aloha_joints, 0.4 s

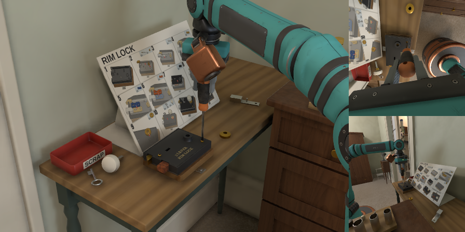R joints -1 6 83 0 92 -138, 713 15 222, 0 0 -100, -65 -76 0, 31. Base. Camera -200 497 725, 79 -35 -50, -40 -92 1
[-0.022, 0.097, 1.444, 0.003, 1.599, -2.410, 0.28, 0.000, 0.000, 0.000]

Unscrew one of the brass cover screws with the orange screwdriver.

[-0.023, 0.095, 1.434, 0.000, 1.605, -2.386, 0.21, 0.000, 0.000, 0.000]
